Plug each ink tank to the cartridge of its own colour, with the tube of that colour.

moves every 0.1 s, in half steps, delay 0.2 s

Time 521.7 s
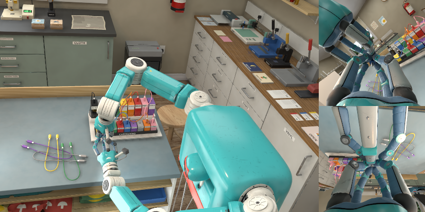C534 R467723513487591540414470541006t500488622i513500623m500507620r495500619e494671562 L469727507469474591595500532018t500511623i509500624m500480623r486500624e526721402

Ri485500492 Lt500491496m500510496r515500493
Rt500505497i490500494m500499499r501500499 Li489500494
Rt500497499i500500498m500506502r492500502 Lm500503499
Rt500493501i506500500m500512504r487500504
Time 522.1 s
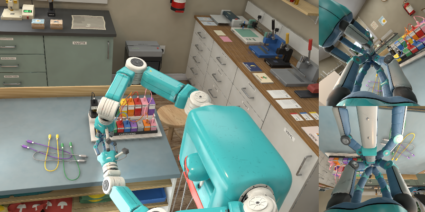C534 R467723513487591540414470541006t500488622i513500623m500507620r494500619e494671561 L469727507469474591595500532009t500510623i508500623m500487620r488500624e526721402

Rt500492501i507500500m500511503r488500503
Rt500493501i507500500
Rt500494501i506500500r496500501
Ri502500500
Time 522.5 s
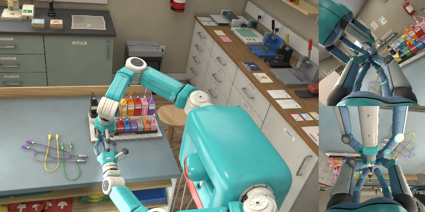C534 R467723513487591540414470540024t500481623i519500623m500518623r482500623e494671562 L468727507469474591595500532009t500509623i508500623m500487620r488500624e526721402

R500498500497500499500t500494500i504500500m500504500r496500500
R500498504481500495500i504500501r496500500e516490528
R499498510464498488500t500495500i505500501e532484553
R500498516443498481500i503500501 Li487500493m499505497r516500491
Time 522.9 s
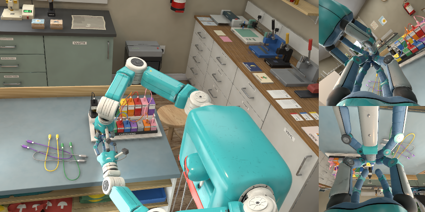C534 R467724513489593535413474542032t500476623i522500623m500522623r479500623e495670564 L468727506469474591595500532009t500509623i508500623m500487620r488500624e526721402

R497500520429498476500t500500501i501500500 Lt500493496i489500494m499504498r515500492
R494500522423498474500t500503500i499500500 Lm499503498
R495500519423498474500 Lm499503498
R497500515422498473500 Li489501494m499503498r515501492
